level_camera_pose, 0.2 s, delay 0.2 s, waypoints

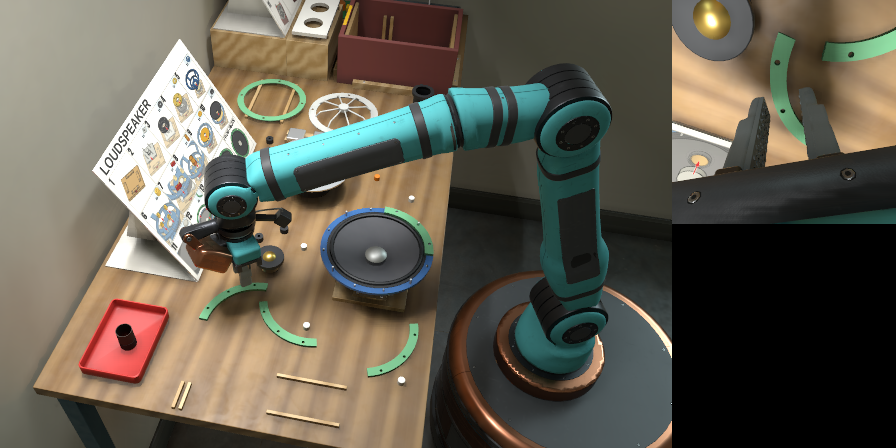R -150 972 771, 1 100 0, 45 0 -89, 26. Base. Camera 1848, 2 73 68, 100 -3 0
R462743443501600500545500411026 B500500500

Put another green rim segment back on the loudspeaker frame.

R455749441500600500556500417026
